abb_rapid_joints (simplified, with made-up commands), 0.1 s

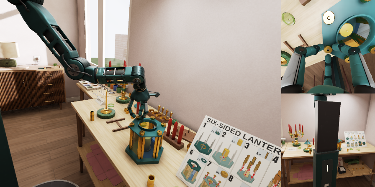R joints 51 31 67 38 -85 108, 440 -339 178, 0 -1 -100, -93 -38 1, 27, tips 0 -22 152, 19 11 152, -19 11 151. Torso joints 832. Base. Camera -92 -797 544, 72 62 -33, 67 -73 9
MoveAbsJ [50.9,30.7,66.6,37.6,-84.7,107.6], v10, fine, tool0;
g_MoveTo 27.3;
Set_thumb [0.0,-22.1,151.9];
Set_index [18.8,10.8,151.8];
Set_middle [-19.2,11.1,151.3];
Set_torso [832.0];
Set_base [0.0,0.0,0.0];

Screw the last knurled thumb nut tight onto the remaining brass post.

MoveAbsJ [51.4,38.0,51.9,39.6,-95.3,83.6], v600, fine, tool0;
g_MoveTo 30.8;
Set_thumb [0.0,-23.6,151.8];
Set_index [20.2,11.2,151.7];
Set_middle [-19.8,11.9,152.2];
